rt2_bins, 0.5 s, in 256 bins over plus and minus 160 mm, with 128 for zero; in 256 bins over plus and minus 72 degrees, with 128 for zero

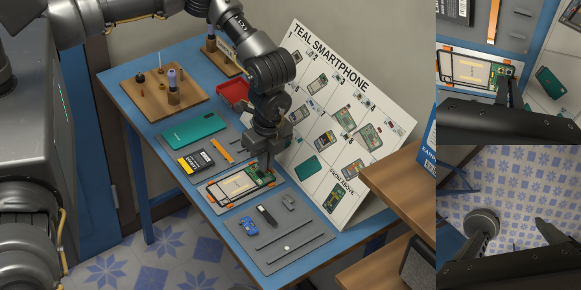R 372 -516 1058, 0 0 -100, 0 -100 0, 110. L 545 157 854, 0 0 -100, 93 37 0, 6. Base. Camera 260 -795 1939, 12 69 -72, 98 -19 -1

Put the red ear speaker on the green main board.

0 128 128 128 128 128 128 0 128 127 124 128 128 129 255 128 128 128
